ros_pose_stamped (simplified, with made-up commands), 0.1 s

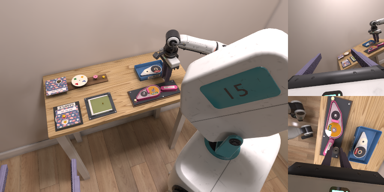R 480 -314 875, 1 0 -100, 92 -40 1, 26. L 349 382 1202, 84 -53 -9, -53 -78 -33, 128. Base. Camera 89 349 1667, 39 -48 -78, -75 -67 4
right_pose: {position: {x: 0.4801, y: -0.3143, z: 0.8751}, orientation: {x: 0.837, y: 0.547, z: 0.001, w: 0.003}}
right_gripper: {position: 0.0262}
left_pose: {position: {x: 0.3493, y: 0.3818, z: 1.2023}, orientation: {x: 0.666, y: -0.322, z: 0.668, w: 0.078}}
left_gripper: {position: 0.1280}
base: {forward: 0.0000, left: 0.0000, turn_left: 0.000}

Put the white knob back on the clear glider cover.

right_pose: {position: {x: 0.4841, y: -0.2901, z: 0.8753}, orientation: {x: 0.790, y: 0.613, z: 0.002, w: 0.000}}
right_gripper: {position: 0.0000}
left_pose: {position: {x: 0.3494, y: 0.3817, z: 1.2023}, orientation: {x: 0.666, y: -0.322, z: 0.668, w: 0.078}}
base: {forward: -0.0001, left: 0.0000, turn_left: 0.000}
